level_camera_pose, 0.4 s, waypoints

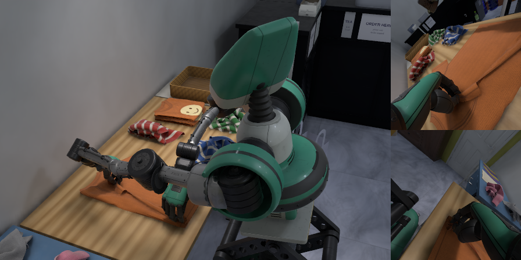R -72 953 938, 0 100 1, -41 1 -91, 0, tips 15 51 119, 24 58 125, 4 56 124, -13 52 122, -28 54 109. L -325 954 1118, 0 100 0, -72 0 -69, 0, tips 14 -47 121, 21 -58 126, 4 -57 126, -12 -50 122, -28 -52 109. Base. Camera 978, -1 55 84, 100 3 0
R482738484500600501459501409000t500500500i500500500m500500500r500500500l500500500 L419738529500600500428500431000t500500500i500500500m500500500r500500500l500500500 B500500500

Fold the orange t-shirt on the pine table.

R481738483t504519489i496481492m501493497l501500500 L417739527500600499427500431000t505476487i499522490m501511495
